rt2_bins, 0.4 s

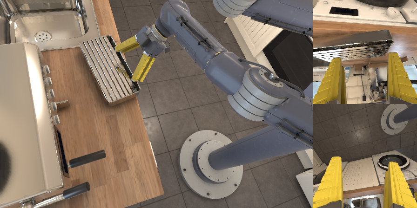R 374 -550 1144, 0 0 -100, 0 100 0, 110. L 756 -144 1002, 54 35 -77, -53 85 0, 110. Camera 741 292 1643, -14 -42 -90, -98 -6 18

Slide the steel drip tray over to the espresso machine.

0 128 128 128 128 128 128 0 133 128 96 128 128 128 0
